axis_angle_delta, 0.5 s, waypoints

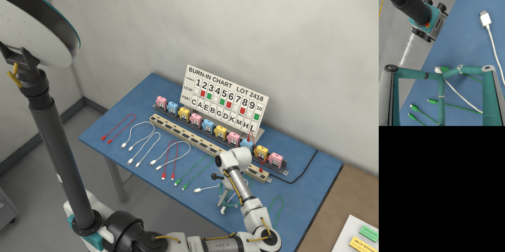R 486 -200 800, -34 1 -94, 94 -1 -34, 0, tips 0 -2 164, 7 3 167, -7 3 168. Base. Camera -230 -603 2300, 51 41 -75, 58 -81 -4

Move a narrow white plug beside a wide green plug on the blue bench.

position: -0.3 -4.8 -2.6; rotation: -0.01 -0.01 1.00 14.6; gripper: 0.1; thumb: 0.0 0.3 -0.2; index: -0.9 -0.5 -0.6; middle: 1.0 -0.4 -0.6
base: 0.0 0.0 0.0
